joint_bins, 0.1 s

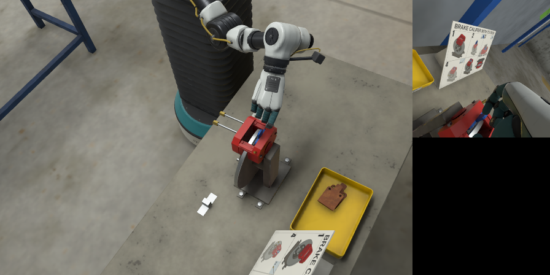R joints 57 19 65 -28 -98 42, 575 -506 1059, -9 -15 -98, 37 -92 11, 18, tips 17 24 107, 17 70 108, 6 43 74, -10 40 66, -21 39 60. Torso joints 346. Base. Camera 853 -1031 1950, -38 37 -85, 82 55 -13

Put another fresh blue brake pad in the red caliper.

120 128 142 134 129 116 49 128 128 128 128 128 128 128 128 128 128 128 128 128 128 128 128 128 128 128
